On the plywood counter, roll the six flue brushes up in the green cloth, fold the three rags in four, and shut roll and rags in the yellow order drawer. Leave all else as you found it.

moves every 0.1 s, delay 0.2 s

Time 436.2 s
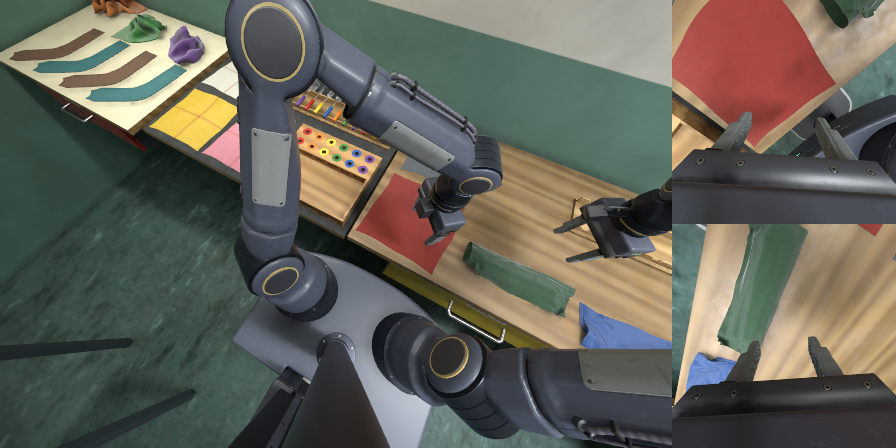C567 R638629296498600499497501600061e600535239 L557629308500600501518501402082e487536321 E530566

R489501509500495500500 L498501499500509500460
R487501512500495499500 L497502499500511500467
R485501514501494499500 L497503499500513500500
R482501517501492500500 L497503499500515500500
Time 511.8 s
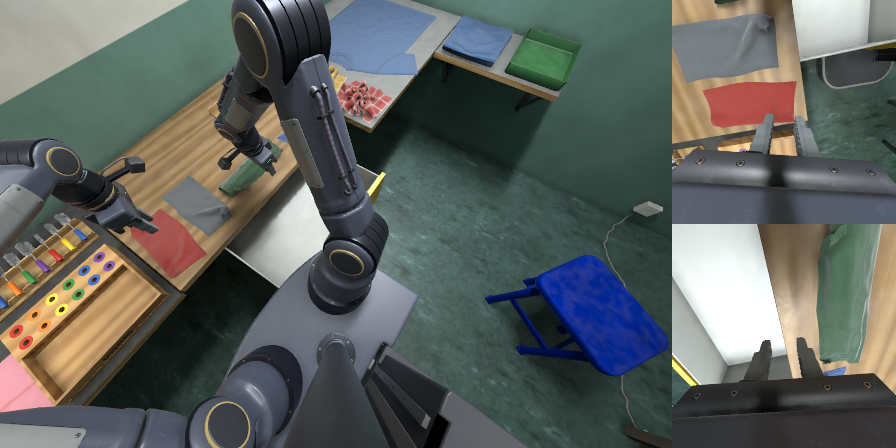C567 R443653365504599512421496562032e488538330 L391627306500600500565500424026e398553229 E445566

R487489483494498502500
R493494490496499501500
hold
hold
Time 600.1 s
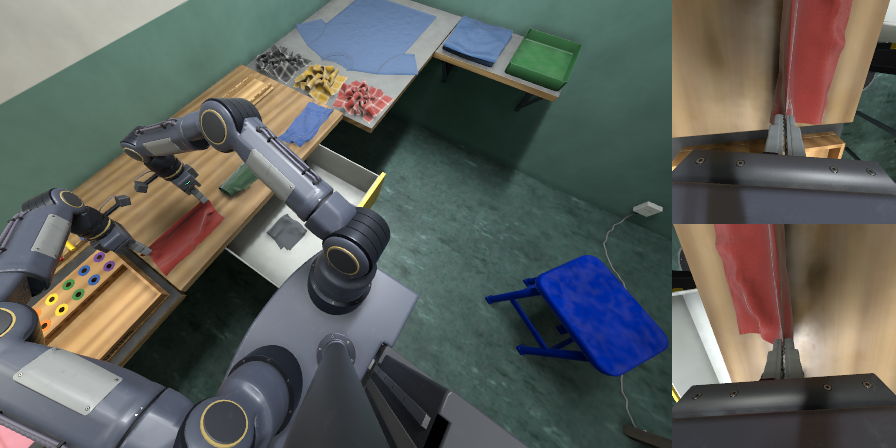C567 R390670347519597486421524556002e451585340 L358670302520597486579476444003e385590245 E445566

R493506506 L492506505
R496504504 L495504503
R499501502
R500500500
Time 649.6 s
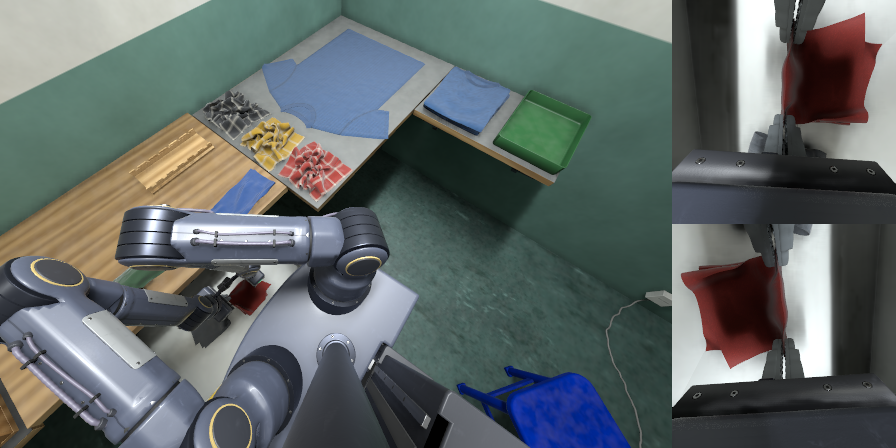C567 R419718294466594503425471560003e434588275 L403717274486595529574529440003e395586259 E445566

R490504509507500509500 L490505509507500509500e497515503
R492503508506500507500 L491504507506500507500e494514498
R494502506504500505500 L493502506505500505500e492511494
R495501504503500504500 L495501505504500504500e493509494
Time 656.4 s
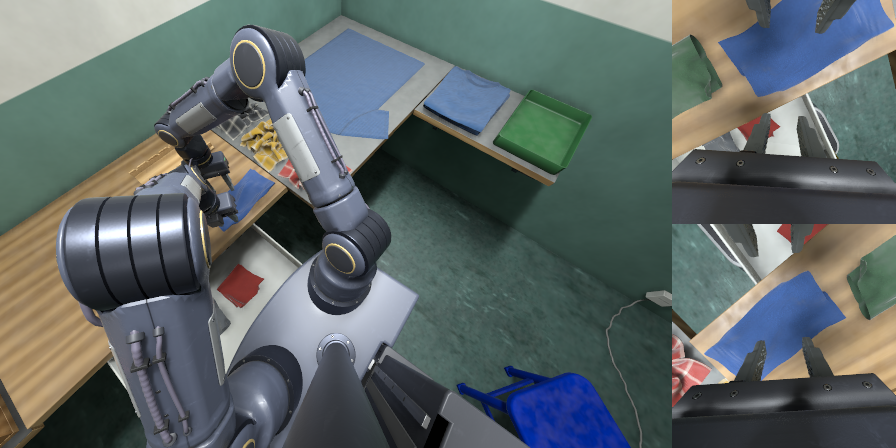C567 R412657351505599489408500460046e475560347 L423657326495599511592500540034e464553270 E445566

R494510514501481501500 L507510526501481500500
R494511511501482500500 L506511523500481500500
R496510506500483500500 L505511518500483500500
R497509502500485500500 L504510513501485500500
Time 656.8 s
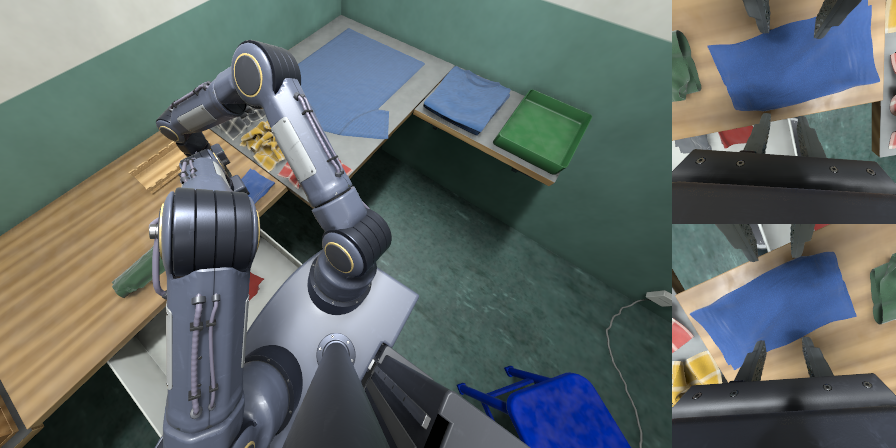C567 R409662358507599491422500437046e472566349 L426661338491599510578500563034e470564277 E445566

R498507500501488501500 L503508509501488500500
R498506498501490501500 L503506507501490500500
R498504499500493500500 L502504504500493500500
R499503499500495500500 L501503503500495500500
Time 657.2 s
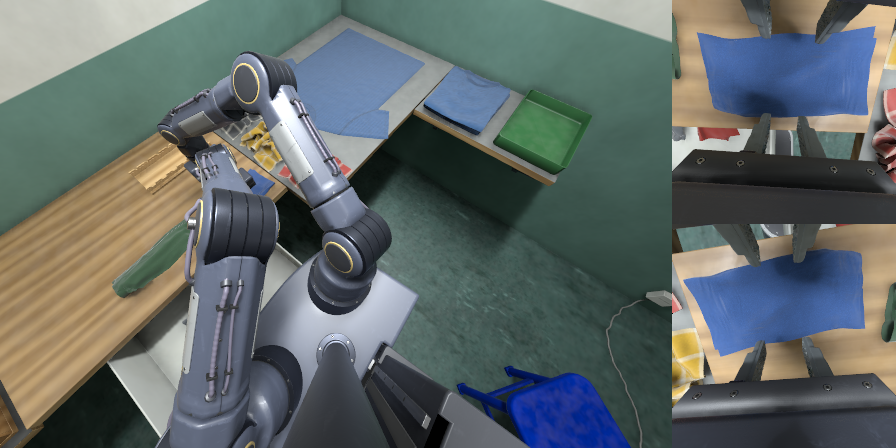C567 R408666360508599493437500423046e470569350 L428666344489599508563500578034e471571281 E445566

hold
hold
hold
R500499499
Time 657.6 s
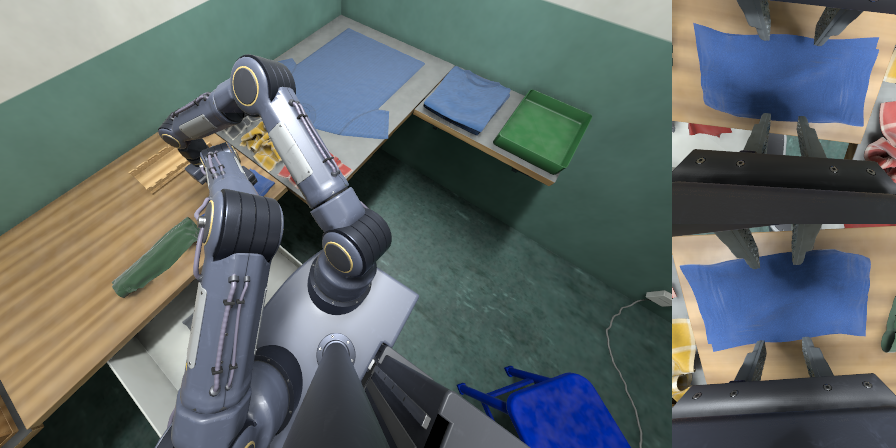C567 R407667360508599494442500419046e470570350 L428667345489599508558500581034e472573282 E445566

hold
L500498498
L500498497
hold
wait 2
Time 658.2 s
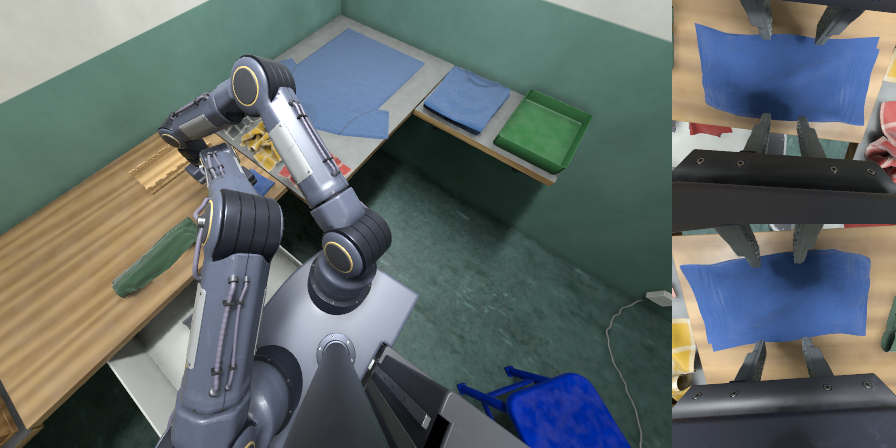C567 R407667360508599494442500419046e470570350 L428667345489599508558500581034e472572281 E445566

R501503499500499500500 L501504500
R501507499 L501509501500498500500
R501511499500498500500 L501515501
R501512499500498500500 L501517501500498501500
R501510499 L501516500
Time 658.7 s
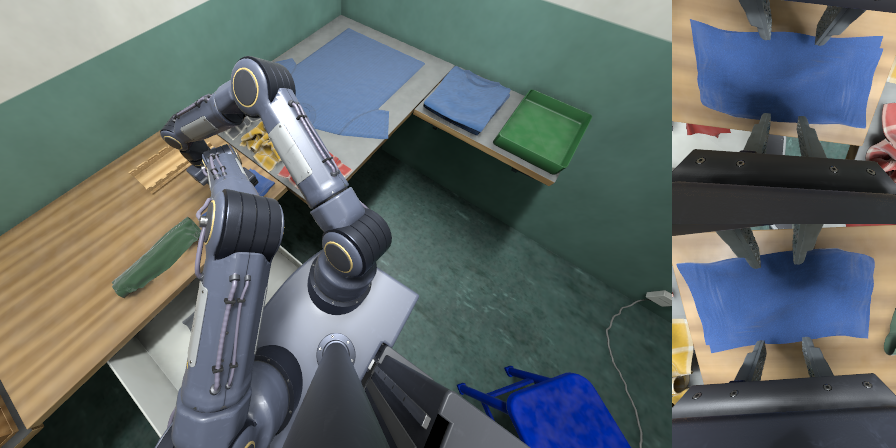C567 R407670360509599494443500418046e469572351 L428670346489599507557500582034e471575283 E445566

R500507498 L501512499501499500500
R500504498 L500507499
L500504499
hold
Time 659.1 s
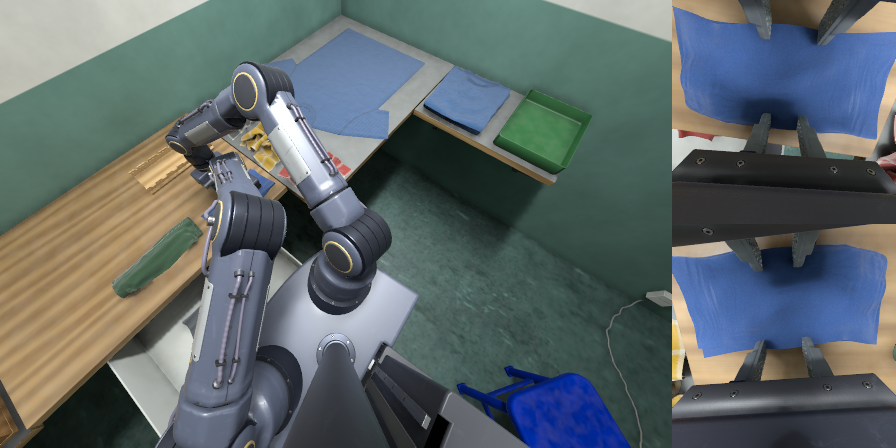C567 R408673360509599494444500417046e468574351 L428676346488599508556500583034e471578284 E445566

hold
hold
hold
R499498498
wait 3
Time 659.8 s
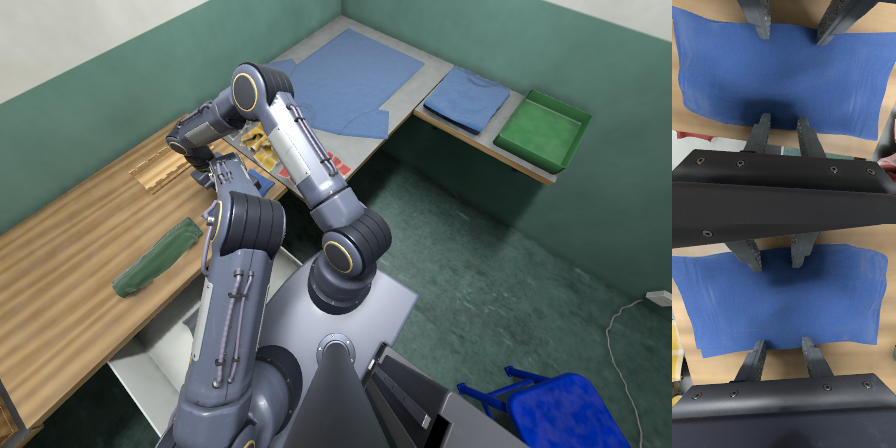C567 R407673360509599494444500417046e468574351 L428676346488599508556500583034e471578284 E445566

L500502498500500500496
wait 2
L500502498500500500496
hold
L500502498500500500496
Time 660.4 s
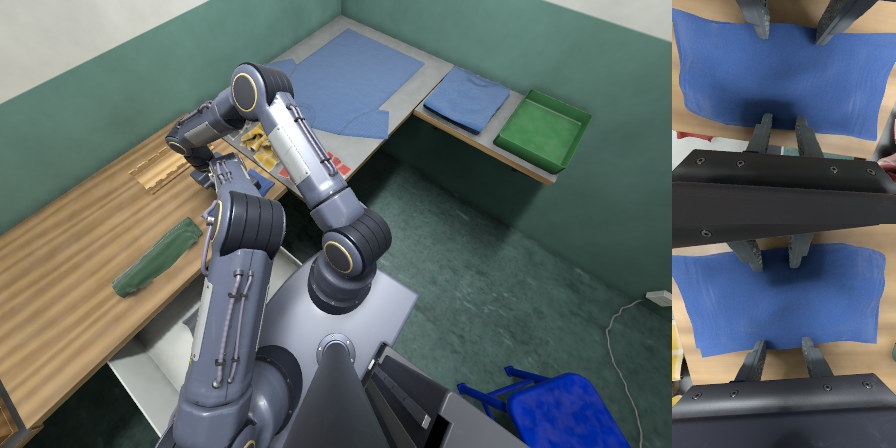C567 R407673360509599494444500417046e468574351 L428676346488599508556500583027e471578284 E445566

hold
L501502498500500500496
hold
L501502499500500500496
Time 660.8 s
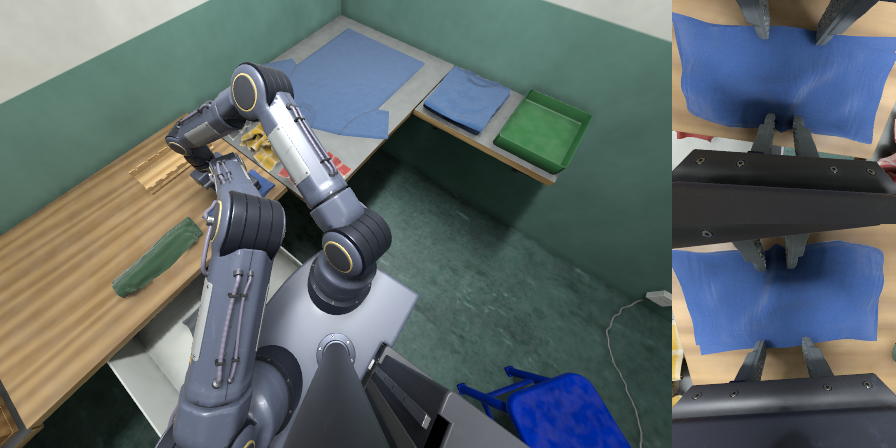C567 R407673360509599494444500417046e468574351 L428676346488599508556500583019e471578284 E445566

hold
L500502498500500500496
hold
L500502498500500500497
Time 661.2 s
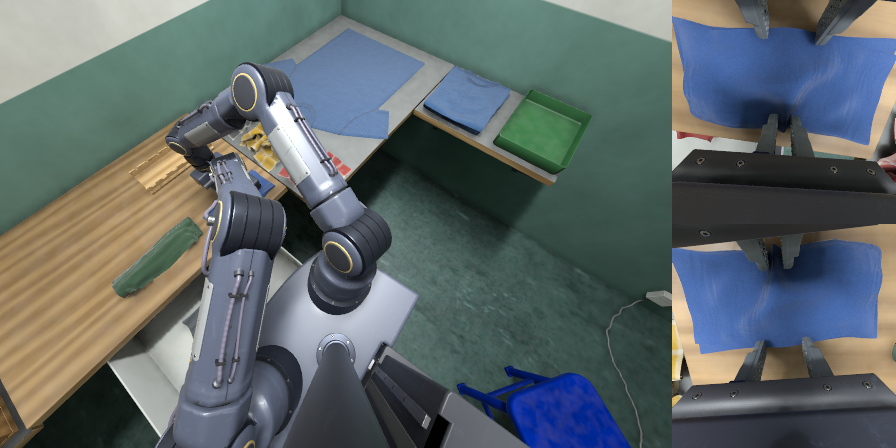C567 R407673360509599494444500417046e468574351 L428676346488599508556500583012e471578284 E445566

hold
L501502498500500500497
hold
L501502498500500500497
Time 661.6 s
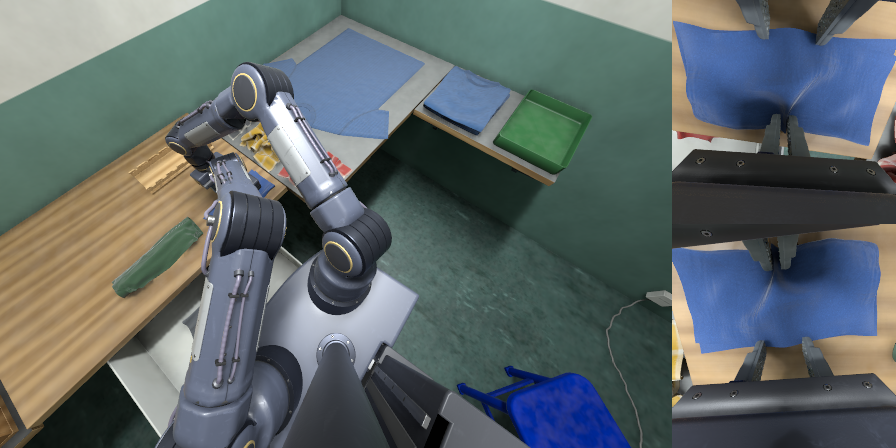C567 R407673360509599494444500417046e468574351 L428676346488599508556500583004e471578284 E445566

hold
hold
L501502499499500499506
hold
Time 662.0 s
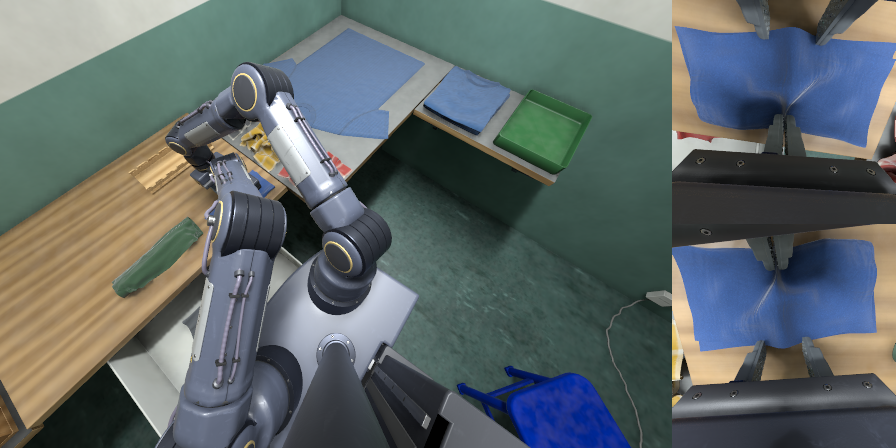C567 R407673360509599494444500417046e468574351 L428676346488599508556500583003e471578284 E445566

hold
hold
hold
hold
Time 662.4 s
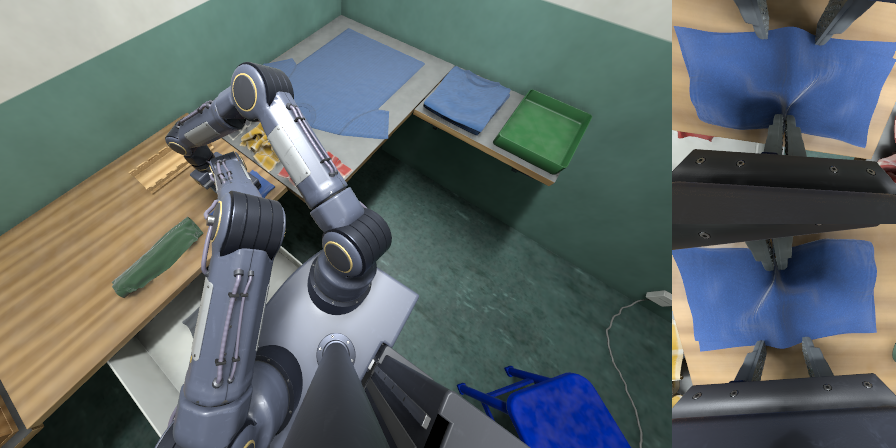C567 R407673360509599494444500417046e468574351 L428676346488599508556500583003e471578284 E445566

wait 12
L500502498500500500492
hold
hold
hold
hold
hold
hold
R501500498499499498495
R501500498498499497500
R501501498497500496500
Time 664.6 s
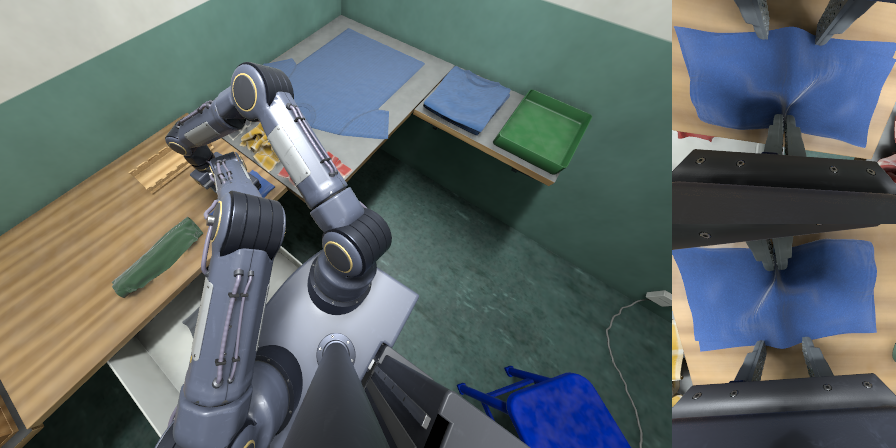C567 R407673360509599493444500417046e468574351 L428676346488599508556500583003e471578284 E445566

R502501498497500495500
R502501497496500494500
R502500497496500494500
R502502498497500495500
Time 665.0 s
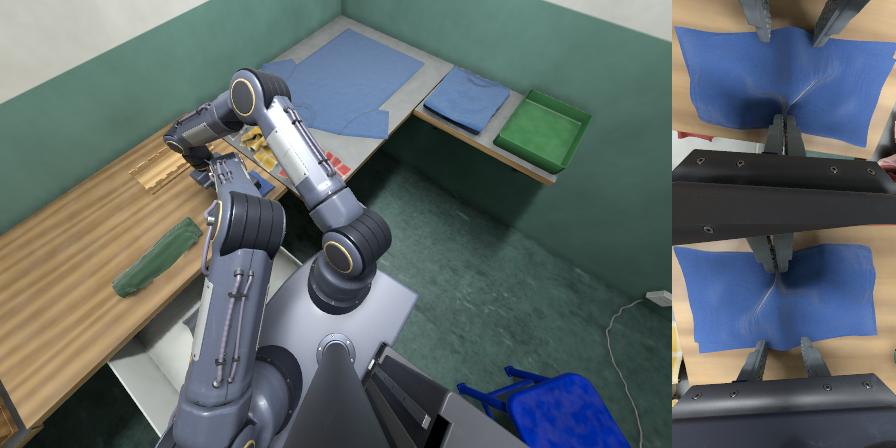C567 R408674359515598489444500417041e465578351 L428676346488599508556500583003e471578284 E445566

R501503499499500497500
R501504499
R500503499
R500502499
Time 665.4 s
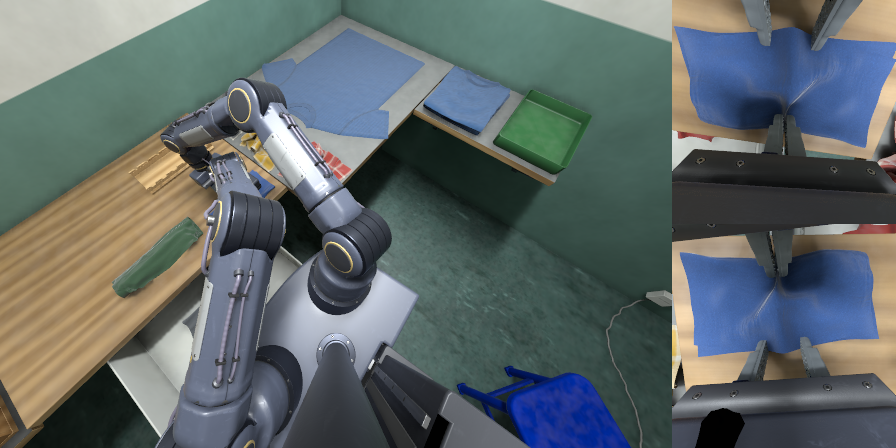C567 R408675359521597486444500417041e463581351 L428676346488599508556500583003e471578284 E445566

R500502499
hold
hold
hold
R501502499500500500496
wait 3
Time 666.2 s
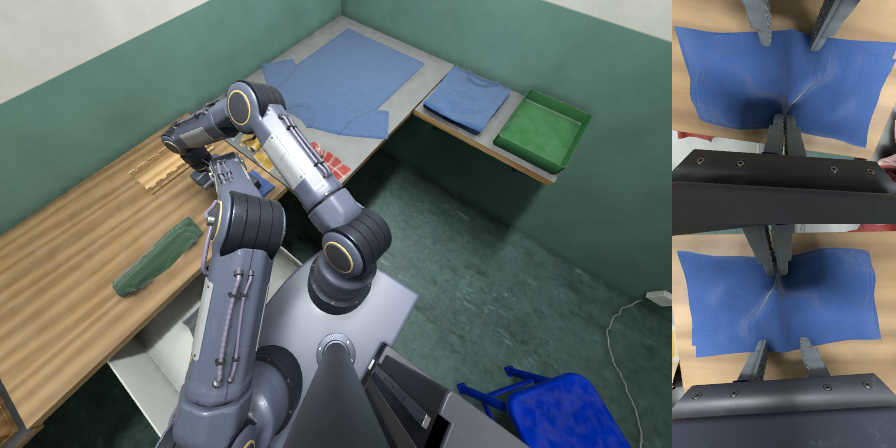C567 R408676359521597486444500417041e463582351 L428676346488599508556500583003e471578284 E445566

R501502499500500500496
hold
R501502499500500500496
hold
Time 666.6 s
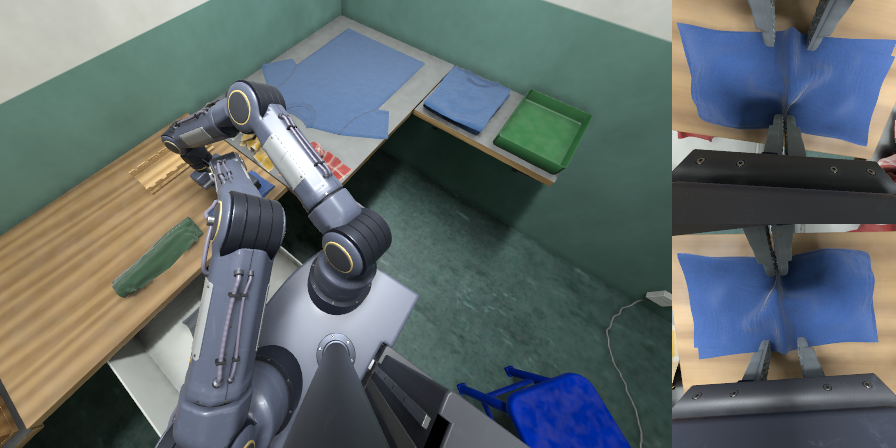C567 R408676359521597485444500417034e463582351 L428676346488599508556500583003e471578284 E445566

R500502499500500500496
hold
R501502498500500500496
R501502498
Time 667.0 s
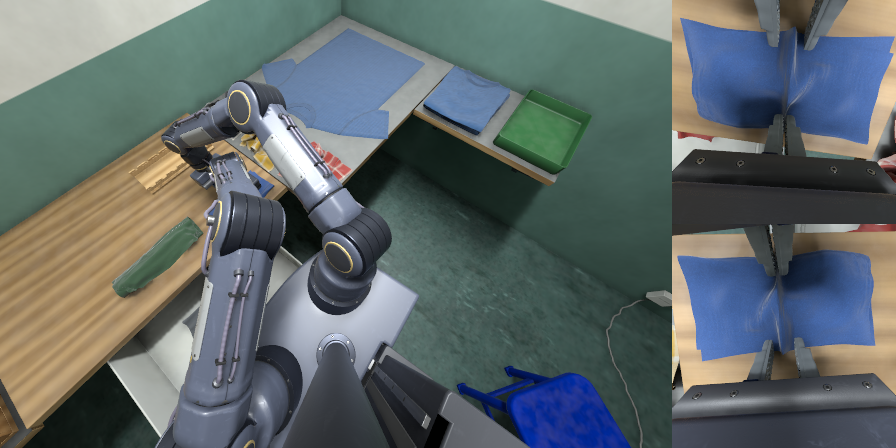C567 R408676359521597485444500417026e463582351 L428676346488599508556500583003e471578284 E445566

R501502498500500500496
hold
R501502499500500500496
hold
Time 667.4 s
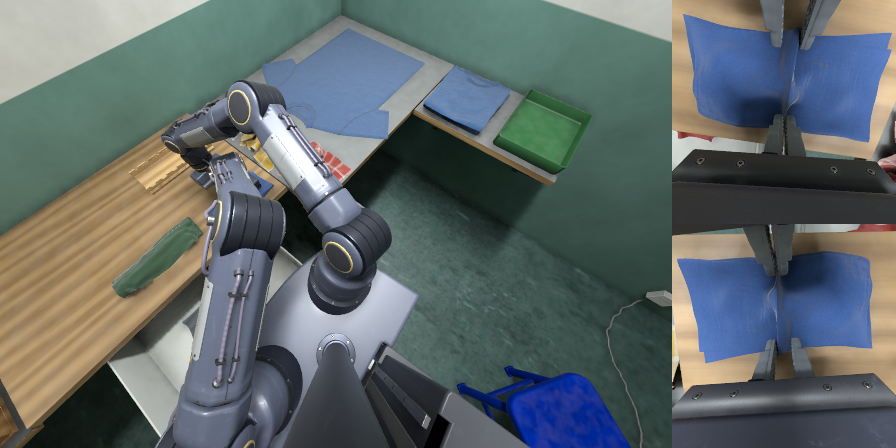C567 R408676359521597485444500417019e463582351 L428676346488599508556500583003e471578284 E445566

R501502499500500500496
hold
R501502498500500500497
hold
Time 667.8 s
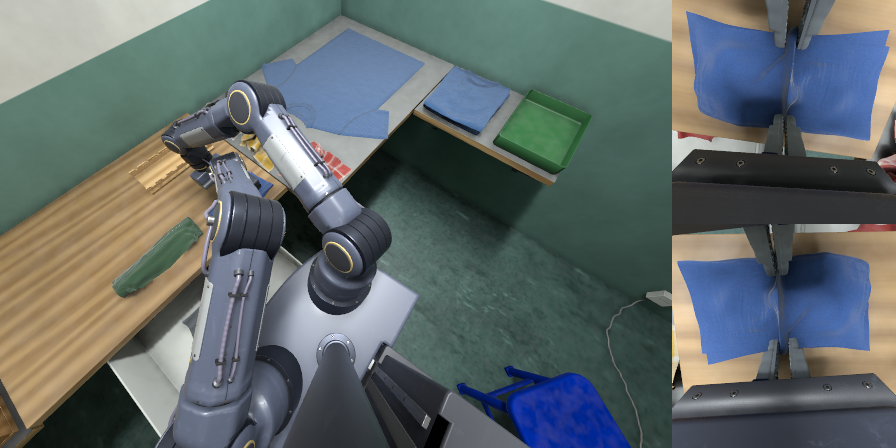C567 R408676359521597485444500417012e463582351 L428676346488599508556500583003e471578284 E445566

R501502499500500499497
hold
R501502499500500500497
hold
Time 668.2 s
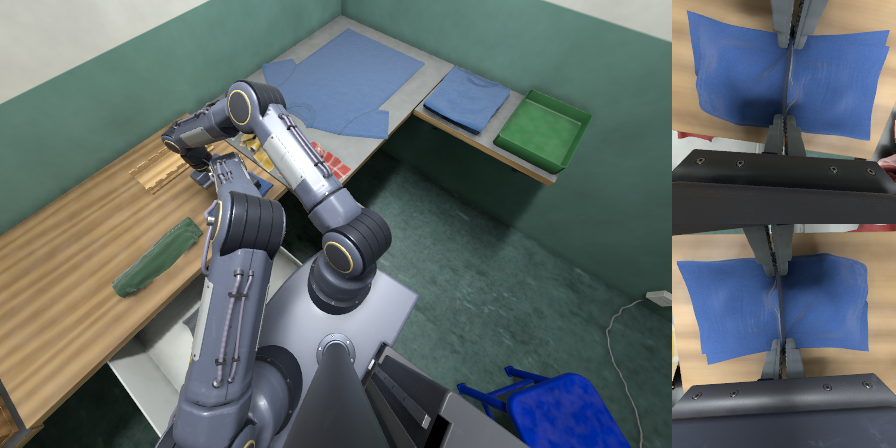C567 R408676359522596485444500417005e463582351 L428676346488599508556500583003e471578284 E445566

hold
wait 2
R501502499501500500506
hold
R501502499500500500500
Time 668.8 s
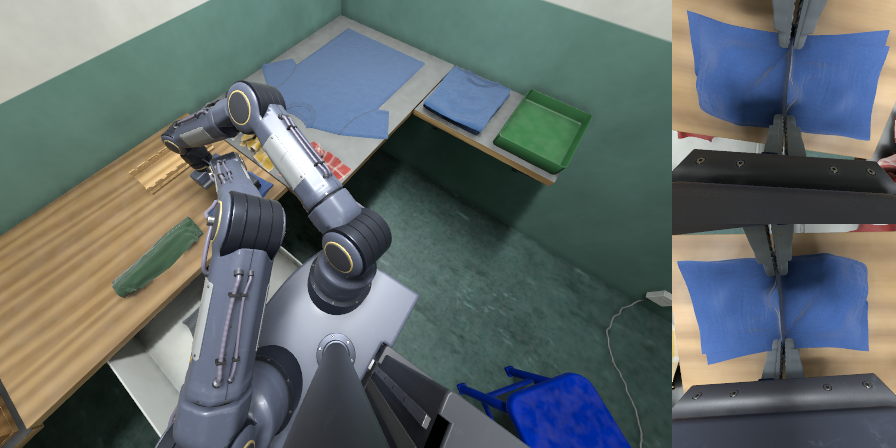C567 R408676359521597485444500417004e463582351 L428676346488599508556500583003e471578284 E445566

hold
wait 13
R501502499500500500492
hold
hold
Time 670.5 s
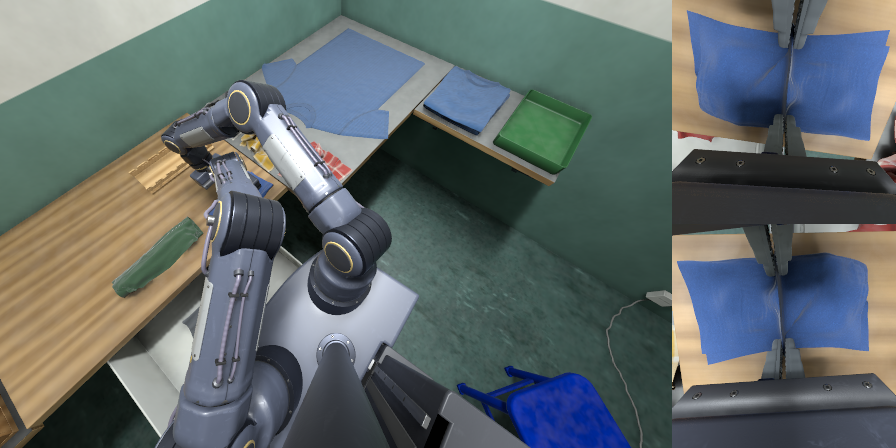C567 R408676359521597485444500417004e463582351 L428676346488599508556500583003e471578284 E445566

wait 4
R501498499 L501498498
R501494499 L501494498
R500488499 L501488498e503496498
R499482498 L501482498e504493497
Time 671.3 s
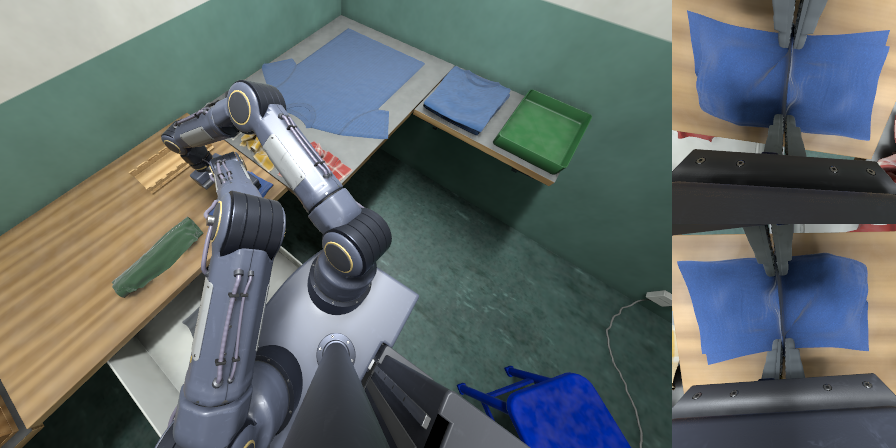C567 R408675359522597485444500417004e463581351 L428675346488599507556500583003e471577284 E445566

R500477498501500501500 L501476498
R501474498 L501473498
R501469498501500501500 L502468497
R502466497501500501500 L503465496
